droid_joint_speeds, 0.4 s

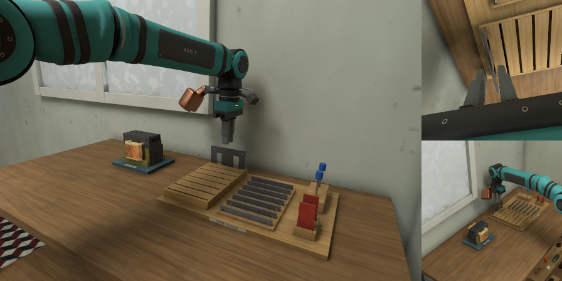R joints 35 24 73 0 84 -102, 744 -481 120, 0 1 -100, -92 40 1, 20. Camera -12 -509 324, 96 10 -27, 11 -99 1

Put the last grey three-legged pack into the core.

[0.00, 0.00, 0.01, 0.00, -0.02, 0.00, 0.81]
